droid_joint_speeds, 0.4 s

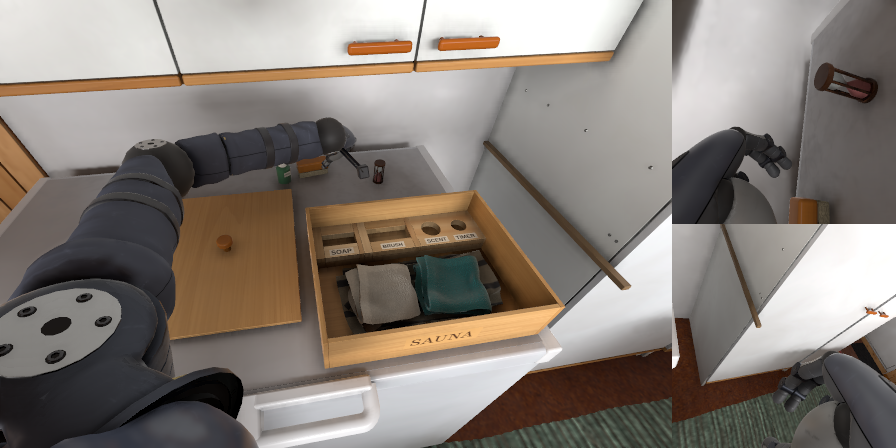R joints 90 80 -68 133 75 -84 54, 436 -296 234, 0 0 -100, 100 0 0, 32, tips 15 23 124, 24 70 125, 6 71 125, -10 40 66, -21 39 60. L joints 73 56 -81 77 29 -53 32, 691 490 79, 16 54 -83, -99 3 -17, 58, tips 15 -11 125, 24 -83 125, 6 -84 125, -10 -40 66, -21 -39 60. Torso joints 715. Base. Head 37 45. Camera 117 50 544, 56 43 -71, 60 -80 0

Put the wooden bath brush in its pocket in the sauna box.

[0.00, 0.00, 0.00, 0.00, 0.00, 0.00, 0.00, 0.66, 0.000, 0.000, 0.000, 0.000, 0.000, 0.000, 0.000, 0.000, 0.000, 0.000, 0.000, 0.000, 0.000, 0.000, 0.000, -0.10, -0.02, 0.16, -0.06, -0.19, -0.20, 0.64, 0.39, 0.000, 0.000, 0.000, 0.000, 0.000, 0.000, 0.000, 0.000, 0.000, 0.000, 0.000, 0.000, 0.000, 0.000, 0.000, 0.000, 0.000, 0.000, 0.000, 0.00, 0.00]
